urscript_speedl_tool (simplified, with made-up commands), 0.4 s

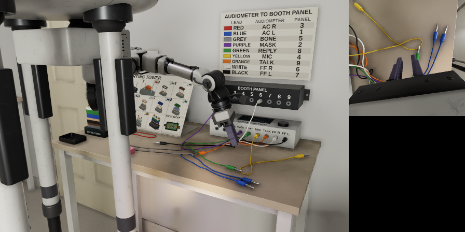R 207 342 945, 34 93 -11, -33 1 -94, 23. Base. Camera 438, 0 26 97, 100 1 0

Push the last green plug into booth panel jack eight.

speedl(in_tool([-0.035, 0.062, 0.055, -0.25, -0.05, 0.66]), a=5)
rq_move(201)
set_base([0.000, 0.000, 0.000])
